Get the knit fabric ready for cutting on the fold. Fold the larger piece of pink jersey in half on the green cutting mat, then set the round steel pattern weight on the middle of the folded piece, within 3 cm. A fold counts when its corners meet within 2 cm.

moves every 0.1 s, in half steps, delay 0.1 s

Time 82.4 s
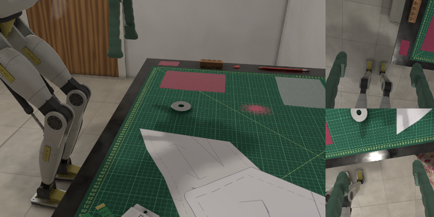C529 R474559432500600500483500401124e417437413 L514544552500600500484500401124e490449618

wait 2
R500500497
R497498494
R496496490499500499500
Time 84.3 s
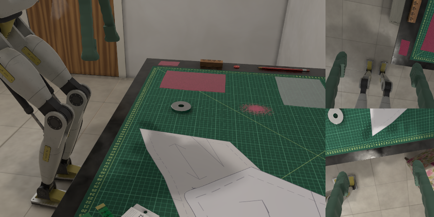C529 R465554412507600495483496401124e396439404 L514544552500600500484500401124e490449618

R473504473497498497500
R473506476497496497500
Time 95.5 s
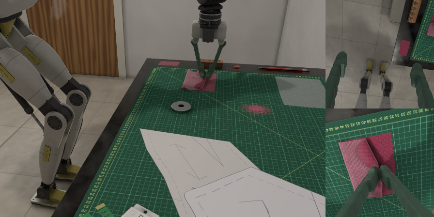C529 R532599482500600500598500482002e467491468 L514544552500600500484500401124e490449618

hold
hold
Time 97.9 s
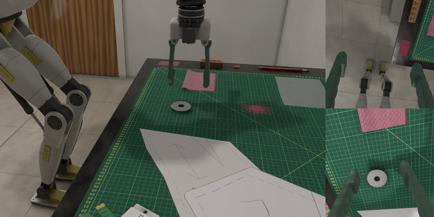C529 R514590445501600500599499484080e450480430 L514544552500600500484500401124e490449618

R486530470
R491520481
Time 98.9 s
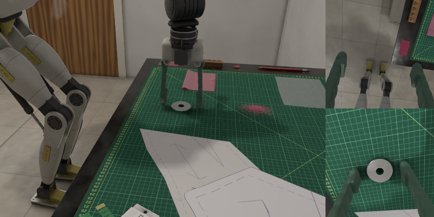C529 R510600438500600500599500484080e447486428 L514544552500600500484500401124e490449618

R500504500
hold
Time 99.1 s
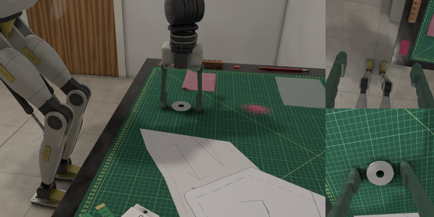C529 R510602438500600500599500484080e447487428 L514544552500600500484500401124e490449618

hold
R500500500500500500460
R500500500500500500460
R500500500500500500460
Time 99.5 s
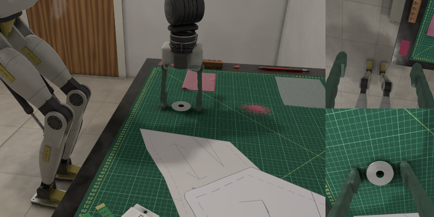C529 R510602438500600500599500484080e447487428 L514544552500600500484500401124e490449618

hold
R500500500500500500460
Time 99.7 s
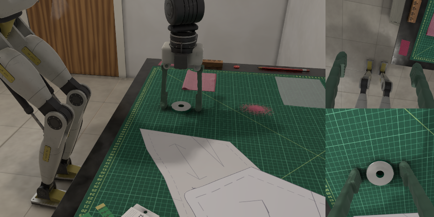C529 R510602438500600500599500484072e447487428 L514544552500600500484500401124e490449618

R500500500500500500460
R500500500500500500490
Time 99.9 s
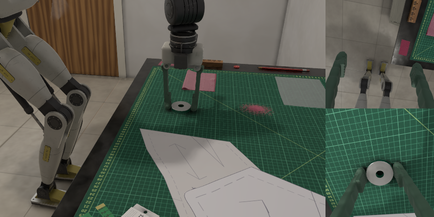C529 R510602438500600500599500484053e447487428 L514544552500600500484500401124e490449618

R500500500500500500490
R500498500500500500490
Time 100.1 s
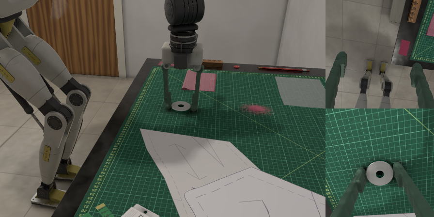C529 R510602438500600500599500484053e447487428 L514544552500600500484500401124e490449618

R503488503
R505478512
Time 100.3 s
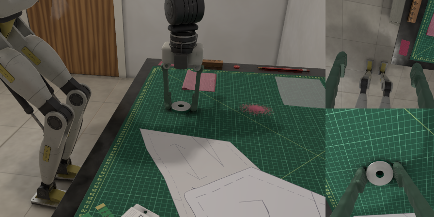C529 R510602438500600500599500484053e447487428 L514544552500600500484500401124e490449618

R514474536e518480516
R525476564
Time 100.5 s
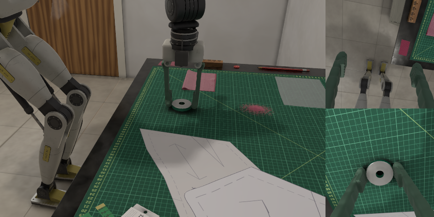C529 R510600439500600500599500484053e447486428 L514544552500600500484500401124e490449618

R534484582
R538496593 L501500501
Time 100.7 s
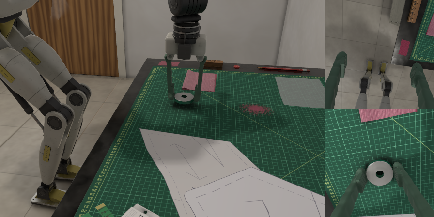C529 R513597446500600500599500484053e450484431 L514544552500600500484500401124e490449618

R538500595
R536498597
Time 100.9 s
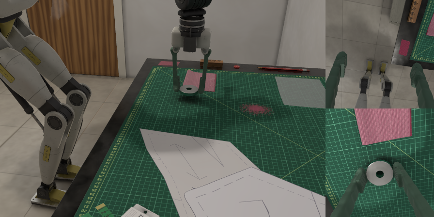C529 R517597456500600500599500484053e455485438 L514544552500600500484500401124e490449618

R536498594
R534500585
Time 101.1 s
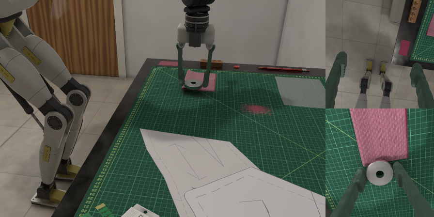C529 R521597466500600500599500484053e459486446 L514544552500600500484500401124e490449618

R528508567
R519516548
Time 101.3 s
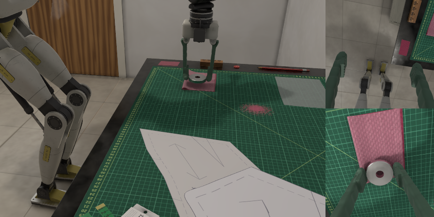C529 R524597474500600500599500484053e463487454 L514544552500600500484500401124e490449618

R510522526
R505522512
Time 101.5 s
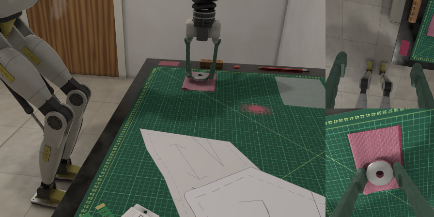C529 R527598482500600500599500484053e465489461 L514544552500600500484500401124e490449618

R501514504
hold
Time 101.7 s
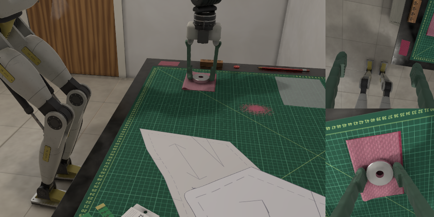C529 R528601483500600500599500484053e466491463 L514544552500600500484500401124e490449618

hold
hold
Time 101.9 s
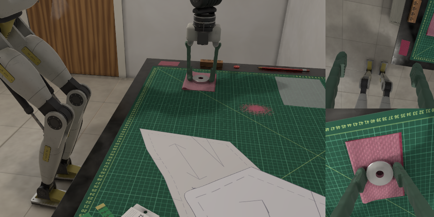C529 R528602483500600500599500484053e466492463 L514544552500600500484500401124e490449618

hold
hold
R500500497
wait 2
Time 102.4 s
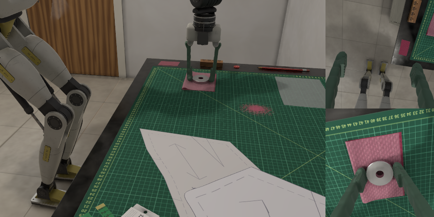C529 R528601483500600500599500484053e466492463 L514544552500600500484500401124e490449618

hold
R500502500500500500517
hold
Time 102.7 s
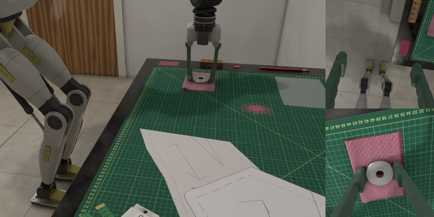C529 R528602483500600500599500484053e466492463 L514544552500600500484500401124e490449618

hold
hold
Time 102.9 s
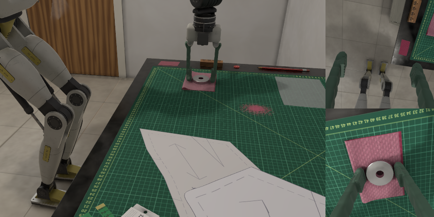C529 R528602483500600500599500484064e466492463 L514544552500600500484500401124e490449618

hold
R497500500
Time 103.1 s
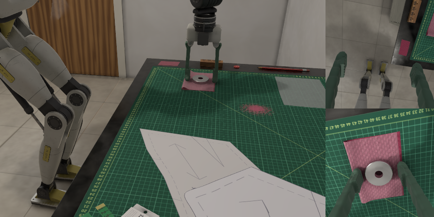C529 R528602483500600500599500484070e466492463 L514544552500600500484500401124e490449618

R497494500e504490499
R497486500
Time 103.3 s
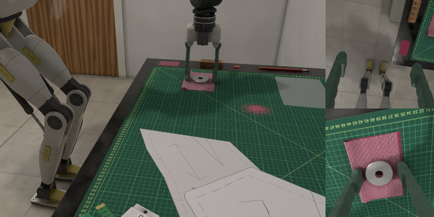C529 R528602483500600500599500484070e466492463 L514544552500600500484500401124e490449618

R497470500
R494452500
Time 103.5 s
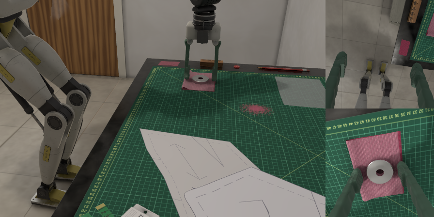C529 R527600483500600500599500484070e466490462 L514544552500600500484500401124e490449618

R485440495500500500506
R465440486
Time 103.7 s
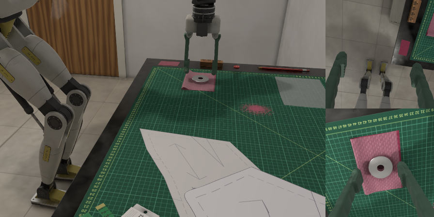C529 R526594483501600500599499484070e465486459 L514544552500600500484500401124e490449618

R450442478501500501513e470454428
R439444471e467442428
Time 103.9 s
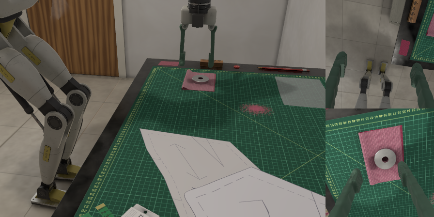C529 R523588481501600499599499484071e463482453 L514544552500600500484500401124e490449618

R436450471501500501506e462446432
R440458476e465458443
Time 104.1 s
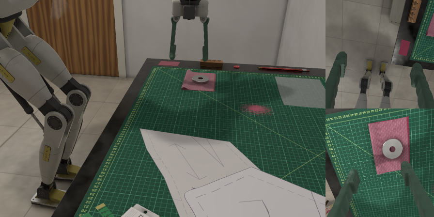C529 R515581477501600500599499484085e459476445 L514544552500600500484500401124e490449618

R453466481e476466462
R469478487500500503500
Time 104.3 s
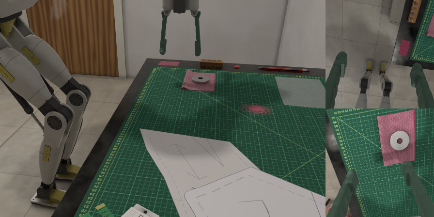C529 R509576475501600500599499484088e455471438 L514544552500600500484500401124e490449618

R485490492
hold
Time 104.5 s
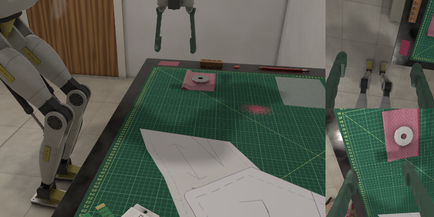C529 R506574474501600500599499484088e453468435 L514544552500600500484500401124e490450618

R500500500500500503503
hold
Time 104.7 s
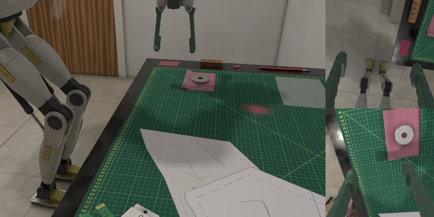C529 R506574474500600500599500484088e452468434 L514544552500600500484500401124e490449618

R499500501500500500500
hold
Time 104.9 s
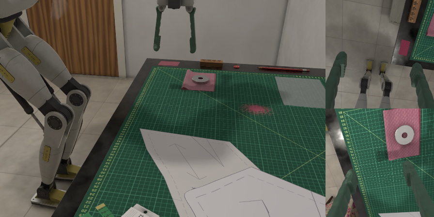C529 R506574474500600500599500484091e453468435 L514544552500600500484500401124e490449618

hold
hold
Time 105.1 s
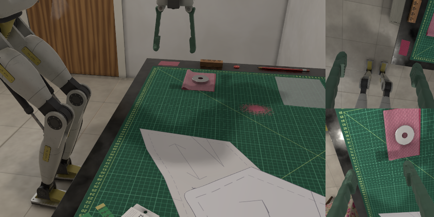C529 R506574474500600500599500484091e453468434 L514544552500600500484500401124e490449618

hold
hold
R501500501
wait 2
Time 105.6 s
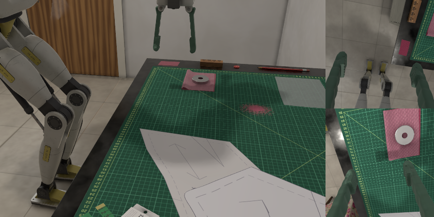C529 R506574474500600500599500484091e453468434 L514544552500600500484500401124e490449618

hold
hold
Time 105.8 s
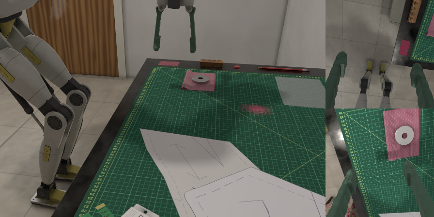C529 R506574474500600500599500484091e453468434 L514544552500600500484500401124e490449618

hold
hold
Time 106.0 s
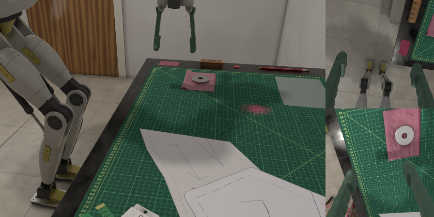C529 R506574474500600500599500484091e453468435 L514544552500600500484500401124e490449618

hold
hold
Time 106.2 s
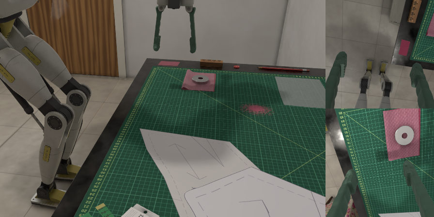C529 R506574474500600500599500484091e453468434 L514544552500600500484500401124e490449618

hold
hold
